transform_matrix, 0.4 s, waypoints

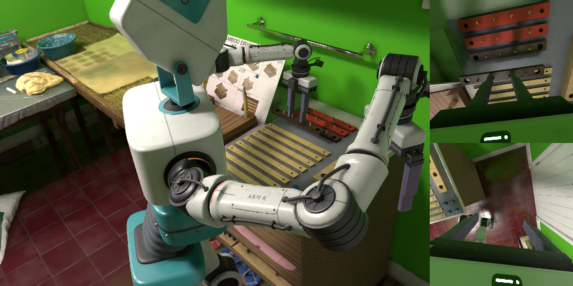R 439 -301 318, 0 0 -100, 0 -100 0, 128. L 532 383 87, -12 -5 -99, 38 -92 0, 51. Base. Camera 1 -882 923, 13 82 -56, 96 -24 -13
right matrix: 1.000 -0.001 -0.001 0.439 -0.001 -1.000 0.001 -0.301 -0.001 -0.001 -1.000 0.318; gripper: 0.128
left matrix: 0.916 0.384 -0.117 0.532 0.381 -0.923 -0.047 0.383 -0.126 -0.002 -0.992 0.087; gripper: 0.051
base: 0.000 0.000 0.000

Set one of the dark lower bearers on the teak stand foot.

left matrix: 0.978 0.196 -0.074 0.485 0.194 -0.980 -0.031 0.411 -0.078 0.016 -0.997 0.154; gripper: 0.041
